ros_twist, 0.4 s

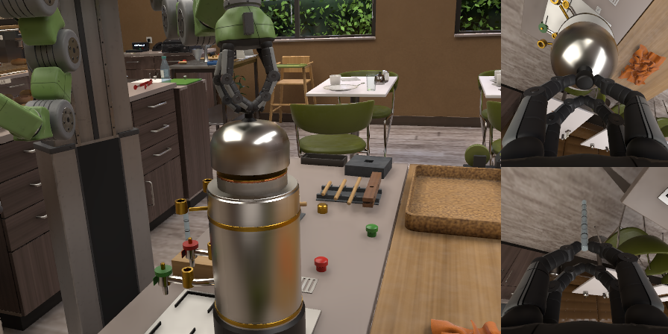R 338 -468 992, 33 -27 -91, 62 78 0, 6, tips 19 -10 146, 18 11 147, -18 6 145, -18 -5 145. L 666 -105 1186, 17 -13 -98, 58 82 -1, 21, tips 19 18 146, 18 -18 146, -18 -5 146, -18 5 146. Base. Camera 1249 -677 1331, -69 67 -29, 71 71 -5

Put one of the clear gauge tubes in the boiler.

right_twist: {linear: {x: 0.000, y: 0.000, z: 0.000}, angular: {x: 0.00, y: 0.00, z: 0.00}}
right_gripper: {position: 0.000}
right_thumb: {thumb_x: 0.000, thumb_y: 0.000, thumb_z: 0.000}
right_index: {index_x: 0.000, index_y: 0.000, index_z: 0.000}
right_middle: {middle_x: 0.000, middle_y: 0.000, middle_z: 0.000}
right_ring: {ring_x: 0.000, ring_y: 0.000, ring_z: 0.000}
left_twist: {linear: {x: 0.001, y: 0.002, z: -0.055}, angular: {x: 0.03, y: -0.02, z: -0.02}}
left_gripper: {position: 0.006}
left_thumb: {thumb_x: 0.000, thumb_y: 0.000, thumb_z: 0.000}
left_index: {index_x: 0.000, index_y: 0.000, index_z: 0.000}
left_middle: {middle_x: 0.000, middle_y: 0.000, middle_z: 0.000}
left_ring: {ring_x: 0.000, ring_y: 0.000, ring_z: 0.000}
cmd_vel: {linear: {x: 0.000, y: 0.000}, angular: {z: 0.000}}
